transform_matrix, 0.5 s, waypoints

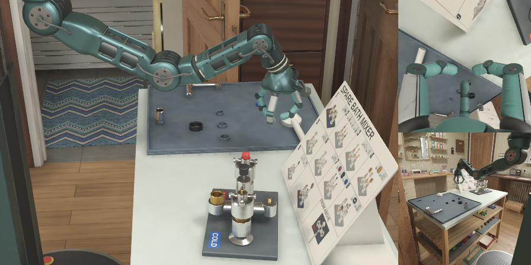R 674 -65 130, -10 -1 -100, -98 -17 10, 32, tips 0 -24 136, 21 12 136, -21 12 137. Base. Camera 468 -1632 956, 0 88 -48, 100 -1 -1
matrix: 0.172 -0.981 -0.095 0.674 -0.985 -0.171 -0.012 -0.065 -0.004 0.096 -0.995 0.130; gripper: 0.032; thumb: 0.000 -0.024 0.136; index: 0.021 0.012 0.136; middle: -0.021 0.012 0.137
base: 0.000 0.000 0.000

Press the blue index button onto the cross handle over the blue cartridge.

matrix: 0.383 -0.921 -0.068 0.680 -0.924 -0.383 -0.010 0.126 -0.017 0.066 -0.998 0.091; index: 0.020 0.012 0.137
